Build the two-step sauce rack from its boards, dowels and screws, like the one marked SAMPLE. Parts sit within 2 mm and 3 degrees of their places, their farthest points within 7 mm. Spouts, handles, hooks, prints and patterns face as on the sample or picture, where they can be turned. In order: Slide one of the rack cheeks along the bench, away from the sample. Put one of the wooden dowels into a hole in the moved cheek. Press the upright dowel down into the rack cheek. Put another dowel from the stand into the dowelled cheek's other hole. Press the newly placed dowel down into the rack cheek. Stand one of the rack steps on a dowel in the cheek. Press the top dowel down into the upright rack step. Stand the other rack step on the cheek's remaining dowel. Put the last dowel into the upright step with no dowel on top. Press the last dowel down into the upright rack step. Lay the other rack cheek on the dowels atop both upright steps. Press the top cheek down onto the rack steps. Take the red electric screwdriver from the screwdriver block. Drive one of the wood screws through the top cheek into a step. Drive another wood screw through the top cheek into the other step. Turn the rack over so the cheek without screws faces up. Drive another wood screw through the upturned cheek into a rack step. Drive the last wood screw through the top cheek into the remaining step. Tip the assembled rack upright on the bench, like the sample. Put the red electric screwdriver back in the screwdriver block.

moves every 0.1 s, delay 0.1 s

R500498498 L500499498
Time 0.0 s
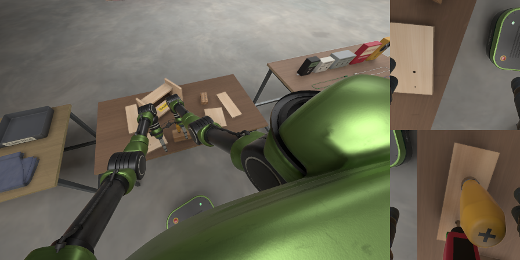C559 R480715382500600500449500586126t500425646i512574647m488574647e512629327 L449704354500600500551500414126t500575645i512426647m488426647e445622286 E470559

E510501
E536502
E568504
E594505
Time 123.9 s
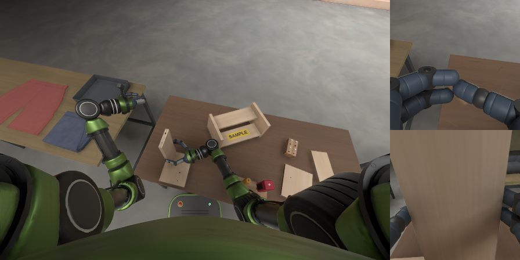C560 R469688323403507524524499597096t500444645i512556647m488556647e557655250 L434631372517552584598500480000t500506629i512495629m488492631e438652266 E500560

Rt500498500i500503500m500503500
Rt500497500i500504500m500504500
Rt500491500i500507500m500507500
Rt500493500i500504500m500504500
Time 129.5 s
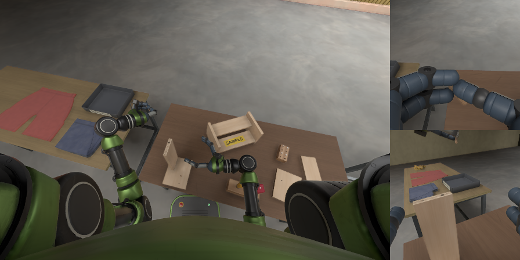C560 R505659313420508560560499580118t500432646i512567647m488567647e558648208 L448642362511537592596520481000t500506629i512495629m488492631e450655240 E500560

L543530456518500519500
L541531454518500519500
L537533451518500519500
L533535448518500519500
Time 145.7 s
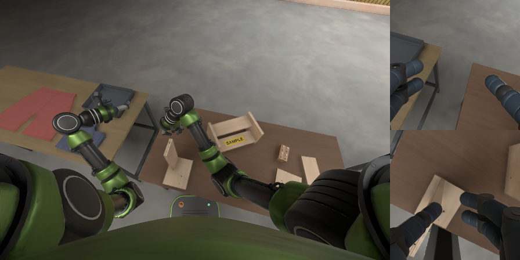C560 R478662344502598518592491538016t500481647i512514646m488514646e537647278 L412632362500551586600500500064t500540646i512460647m488459647e437654259 E500560

R538501562520493499500 Lt500488500i500512500m500512500
R540501561520493498500 Lt500495500i500511500m500512500
R543500559520493497500t500501500 Lt500495500i500505500m500506500
R546499557520492496500 Lt500498500i500501500m500501500
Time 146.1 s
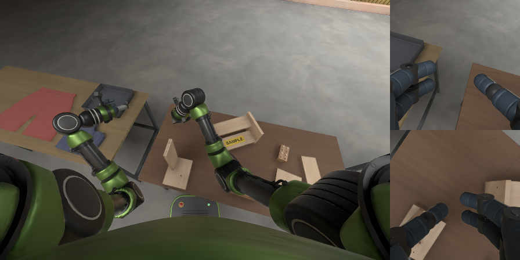C560 R490662364501592538588481543013t500484645i512514646m488514646e540646281 L411632362500551586600500500042t500530646i512472647m488472647e437654259 E500560

R549498555520492495500 Lt500489497i500506498m500506498
R551497554519492493500 Lt500499500i500501500m500502500
R554496551519492492500 Lt500492498i500507498m500508498
R556495549519491491500 Lt500503501i500499500m500499500
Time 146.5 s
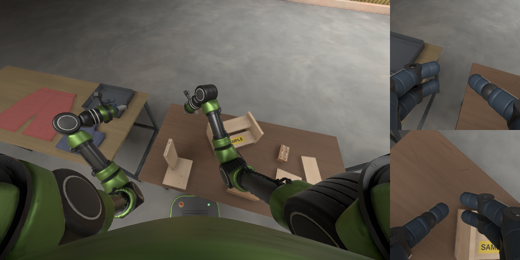C560 R507662384503581559582465545013t500484646i512514646m488514646e545646284 L411632362500551586600500500030t500523644i512476646m488477646e437654259 E500560

R558494546519491490500 Li500499501
R560494544518491489500 Lm500497501
R562494540517490487500
R564494538517490486500
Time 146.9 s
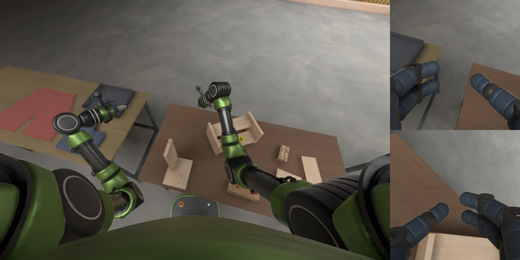C560 R526659398504568573572447545013t500484646i512514646m488514646e550645286 L411632362500551586600500500036t500527645i512474647m488474646e437654259 E500560

R567494534516489485500
R568494531515489484500
R570495527514489482500
R571496523513489481500
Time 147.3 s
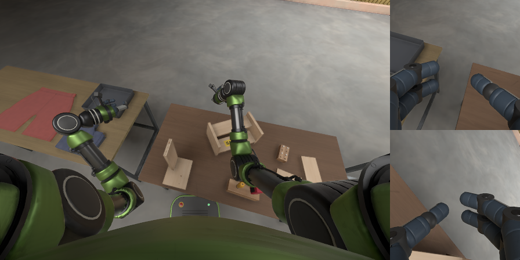C560 R544658408505556583558431543013t500484646i512514646m488514646e556645288 L411632362500551586600500500036t500527645i512474647m488474647e437654259 E500560

R573496519512488480500
R573497515511488480500
R573498511510487479500
R573499507508487478500
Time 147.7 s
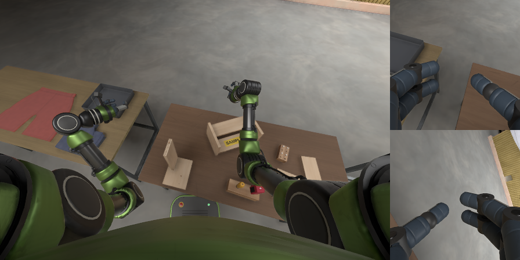C560 R569657414504543590533414539013t500484646i512514646m488514646e563644289 L411632362500551586600500500036t500527645i512474647m488474647e437654259 E500560

R573501503506487477500
R569502499505488478500
R550502497503491484500
R529501497
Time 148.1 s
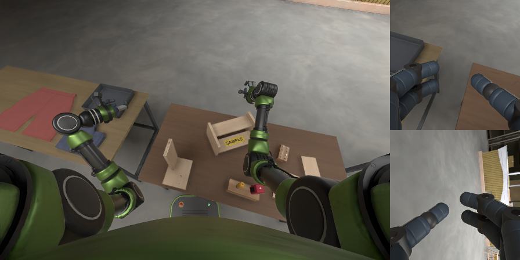C560 R588657415501538593511408537013t500484646i512514646m488514646e569644289 L411632362500551586600500500036t500527645i512474647m488474647e437654259 E500560

hold
hold
hold
hold
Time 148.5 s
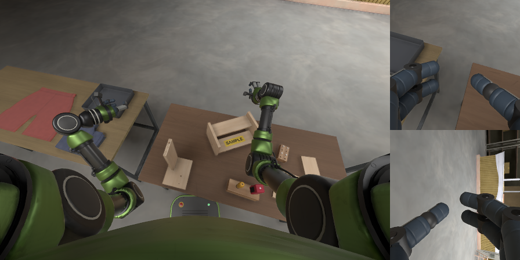C560 R591657415501537593507407537013t500484646i512514646m488514646e570644289 L411632362500551586600500500036t500527645i512474647m488474647e437654259 E500560

hold
hold
hold
L499500498
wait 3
